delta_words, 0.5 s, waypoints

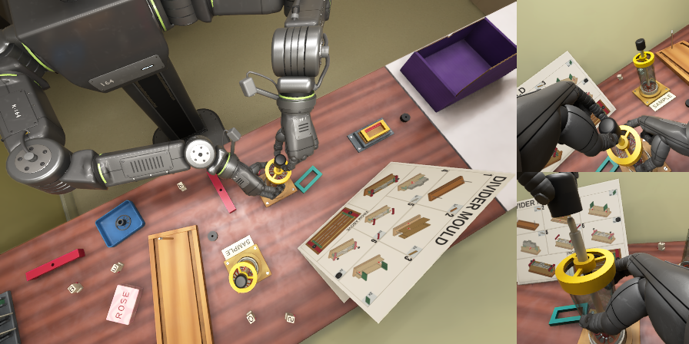R 34 577 154, 72 62 30, 39 -2 -92, 47, tips 16 10 104, 20 70 105, 5 69 105, -8 36 47, -18 35 43. L 40 449 157, -24 97 -10, -40 0 92, 10, tips 13 -23 104, 13 -54 105, 6 -38 52, -9 -35 47, -18 -35 43. Base. Camera 696, -2 96 28, 100 2 0

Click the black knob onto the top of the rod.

R right 0 tipaway 0 close 15t503534491i498482497m500483495r500499500l500500500 L down 11 close 10t504469486i506529485m500500501r500500500l501501501 B500500500
